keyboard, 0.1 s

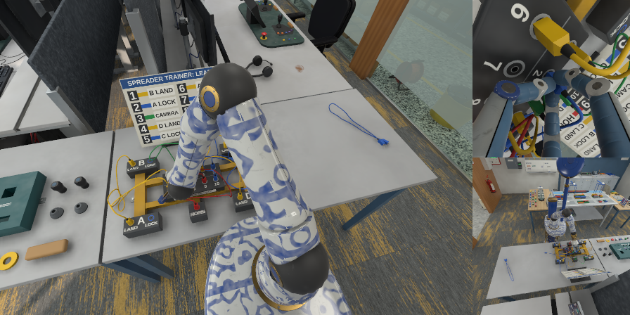R -218 714 429, -26 75 61, -30 -66 69, 3, tips 0 -2 142, 12 4 146, -11 8 146. Base. Camera 1585, 0 81 58, 100 0 0

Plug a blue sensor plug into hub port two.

> z6
